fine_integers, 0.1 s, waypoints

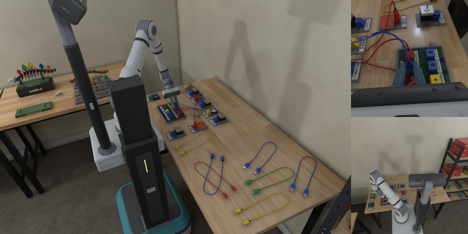R 206 -332 55, -71 0 -70, 0 100 0, 16. Base. Camera -989 101 910, 76 -27 -60, -38 -92 -7
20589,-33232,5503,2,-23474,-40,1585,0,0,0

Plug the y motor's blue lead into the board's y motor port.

20579,-33226,3784,-82,-23537,-99,29,52,-2,1
